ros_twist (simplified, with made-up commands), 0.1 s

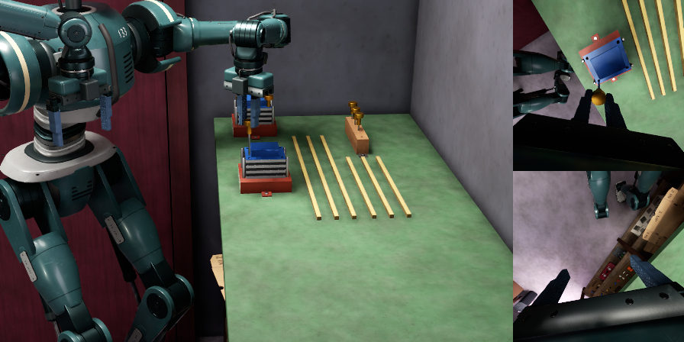R 291 -198 1051, 0 0 -100, 0 100 0, 110. L 360 230 977, -1 1 -100, 100 9 -1, 23. Base. Camera 1562 -1133 1623, -60 70 -39, 76 65 0

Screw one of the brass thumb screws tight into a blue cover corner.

right_twist: {linear: {x: 0.000, y: 0.000, z: 0.000}, angular: {x: 0.00, y: 0.00, z: 0.00}}
right_gripper: {position: 0.110}
left_twist: {linear: {x: -0.002, y: 0.003, z: -0.027}, angular: {x: 0.00, y: 0.00, z: 0.00}}
left_gripper: {position: 0.011}
cmd_vel: {linear: {x: 0.000, y: 0.000}, angular: {z: 0.00}}
